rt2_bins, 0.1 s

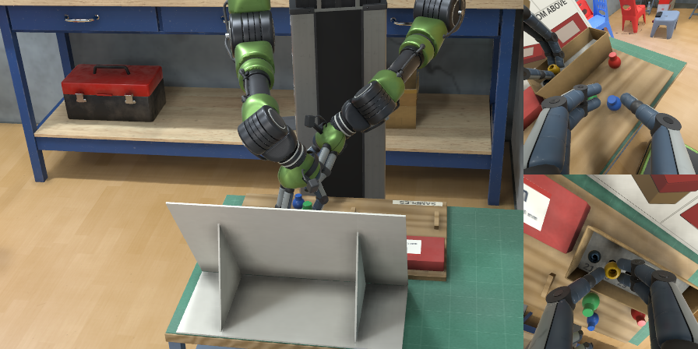R 560 -113 73, 9 3 -100, 43 -90 1, 15, tips 0 -16 145, 12 17 146, -12 16 146. L 398 -114 75, 56 -60 -57, -82 -48 -31, 27, tips 0 22 145, 12 -21 147, -12 -21 147. Base. Camera 2076 -109 1074, -86 -5 -50, -2 100 -7

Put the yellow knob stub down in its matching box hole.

0 128 128 126 128 128 128 254 128 128 128 128 128 128 128 128 128 129 127 123 128 128 128 201 128 128 128 128 128 128 128 128 128 128 128 128
